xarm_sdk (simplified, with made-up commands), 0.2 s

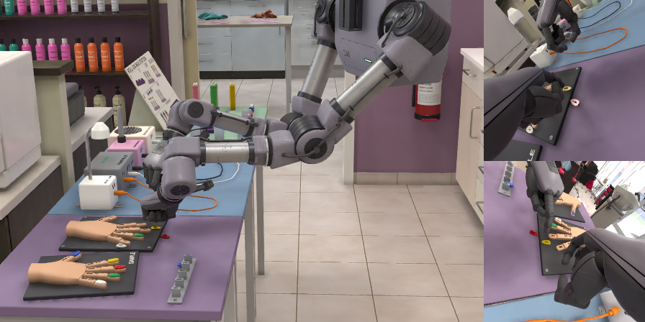R 560 -173 73, 1 1 -100, 83 56 1, 10, tips 15 29 109, 22 64 110, 5 43 74, -11 41 66, -27 38 59. L 592 0 39, -1 -15 -99, -28 95 -14, 0, tips 27 -83 88, 26 -110 121, 5 -41 64, -11 -37 59, -27 -37 55. Base. Camera 890 1659 739, -27 -91 -30, -96 29 -2
right.set_servo_cartesian([560.0, -172.9, 73.1, 179.2, -0.3, 123.9])
right.set_gripper_position(85)
right.move_thumb(15.3, 29.0, 108.7)
right.move_index(22.4, 63.7, 109.6)
right.move_middle(5.0, 43.4, 74.3)
right.move_ring(-11.4, 40.5, 65.7)
right.move_little(-27.0, 37.6, 59.3)
left.set_servo_cartesian([592.2, -0.1, 39.1, -172.0, -2.9, -164.1])
left.set_gripper_position(0)
left.move_thumb(26.8, -83.3, 87.7)
left.move_index(26.5, -110.2, 121.1)
left.move_middle(5.0, -40.6, 63.5)
left.move_ring(-11.2, -37.5, 58.9)
left.move_little(-26.9, -36.6, 54.8)
base.move(0.0, 0.0, 0.0)

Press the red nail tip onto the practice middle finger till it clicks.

right.set_servo_cartesian([559.5, -173.3, 72.7, 179.2, -0.2, 123.9])
right.set_gripper_position(88)
right.move_thumb(15.3, 28.2, 108.7)
right.move_index(22.7, 63.7, 109.6)
right.move_middle(5.0, 43.5, 74.4)
right.move_ring(-11.4, 40.5, 65.8)
right.move_little(-27.3, 37.5, 59.4)
left.set_servo_cartesian([590.3, 16.8, 32.1, -172.0, -2.9, -168.1])
left.move_thumb(26.9, -83.1, 87.6)
left.move_index(26.6, -110.7, 121.3)
left.move_middle(5.0, -40.0, 64.0)
left.move_ring(-11.1, -37.5, 58.8)
left.move_little(-26.7, -36.6, 54.8)
base.move(0.0, 0.1, 0.0)
